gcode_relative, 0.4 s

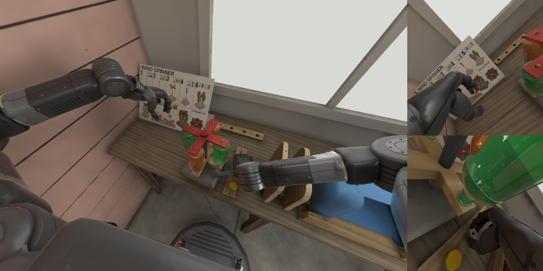R 393 -38 777, 3 -12 -99, 97 23 1, 20, tips 15 29 124, 24 64 125, 6 63 125, -10 40 66, -21 39 59. L 454 299 981, 0 0 -100, -97 26 0, 36, tips 15 -21 124, 24 -73 126, 6 -72 125, -10 -40 66, -21 -39 60. Base. Head 16 48. Camera 92 23 1366, 60 18 -78, 27 -96 -1

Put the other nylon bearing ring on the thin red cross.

T1 G91 G1 X0.3 Y-0.7 Z14.4 A0.0 B0.0 C0.0 S2.7
T1 M100 (thumb) 0.9 7.5 -2.6
T1 M100 (index) -0.3 -5.0 -1.0
T1 M100 (middle) 0.1 -5.0 -1.7
T1 M100 (ring) 0.0 0.0 -2.5
T1 M100 (little) 0.5 0.0 -2.4
